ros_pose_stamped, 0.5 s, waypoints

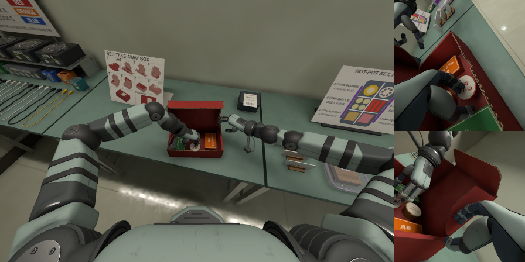R 510 -128 941, 38 42 -82, 54 62 57, 36, tips 12 15 104, 20 63 105, 6 64 105, -8 34 56. L 456 32 860, -2 12 -99, -23 97 12, 35, tips 13 -16 104, 20 -64 105, 6 -64 105, -8 -34 56. Base. Head 0 54. Camera 124 -1 1433, 59 0 -81, 0 -100 0
right_pose: {position: {x: 0.5103, y: -0.1284, z: 0.9409}, orientation: {x: 0.336, y: 0.894, z: 0.276, w: 0.108}}
right_gripper: {position: 0.0357}
right_thumb: {thumb_x: 0.0124, thumb_y: 0.0150, thumb_z: 0.1043}
right_index: {index_x: 0.0198, index_y: 0.0629, index_z: 0.1050}
right_middle: {middle_x: 0.0057, middle_y: 0.0636, middle_z: 0.1052}
right_ring: {ring_x: -0.0082, ring_y: 0.0338, ring_z: 0.0559}
left_pose: {position: {x: 0.4557, y: 0.0322, z: 0.8595}, orientation: {x: 0.117, y: -0.991, z: -0.059, w: 0.003}}
left_gripper: {position: 0.0353}
left_thumb: {thumb_x: 0.0130, thumb_y: -0.0157, thumb_z: 0.1042}
left_index: {index_x: 0.0198, index_y: -0.0637, index_z: 0.1051}
left_middle: {middle_x: 0.0055, middle_y: -0.0636, middle_z: 0.1053}
left_ring: {ring_x: -0.0083, ring_y: -0.0337, ring_z: 0.0557}
base: {forward: 0.0000, left: 0.0000, turn_left: 0.000}
head: {pan: 0.002, tilt: 0.942}

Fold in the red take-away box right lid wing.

right_pose: {position: {x: 0.5230, y: -0.0855, z: 0.9459}, orientation: {x: 0.494, y: 0.817, z: 0.254, w: 0.157}}
right_gripper: {position: 0.0375}
right_thumb: {thumb_x: 0.0125, thumb_y: 0.0148, thumb_z: 0.1045}
right_index: {index_x: 0.0209, index_y: 0.0661, index_z: 0.1053}
right_middle: {middle_x: 0.0052, middle_y: 0.0640, middle_z: 0.1055}
right_ring: {ring_x: -0.0084, ring_y: 0.0338, ring_z: 0.0563}
left_pose: {position: {x: 0.4548, y: 0.0342, z: 0.8498}, orientation: {x: 0.118, y: -0.991, z: -0.068, w: 0.007}}
left_gripper: {position: 0.0441}
left_thumb: {thumb_x: 0.0130, thumb_y: -0.0156, thumb_z: 0.1042}
left_index: {index_x: 0.0207, index_y: -0.0758, index_z: 0.1054}
left_middle: {middle_x: 0.0045, middle_y: -0.0675, middle_z: 0.1063}
left_ring: {ring_x: -0.0083, ring_y: -0.0339, ring_z: 0.0559}
base: {forward: 0.0001, left: 0.0001, turn_left: 0.000}
